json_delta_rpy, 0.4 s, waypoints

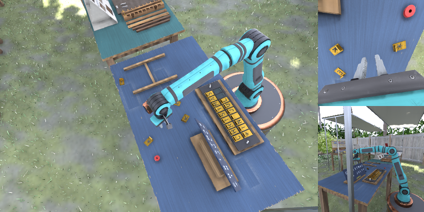R 817 -69 942, 0 0 -100, 100 9 0, 24. Base. Camera 1014 324 1918, -22 -44 -87, -80 60 -10

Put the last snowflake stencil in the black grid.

{"arm": {"position": {"x": 94.9, "y": -5.5, "z": -38.6}, "rotation": {"roll": 0.0, "pitch": -0.4, "yaw": 4.3}}, "base": {"forward": -0.1, "left": 0.1, "turn_left": 0.0}}
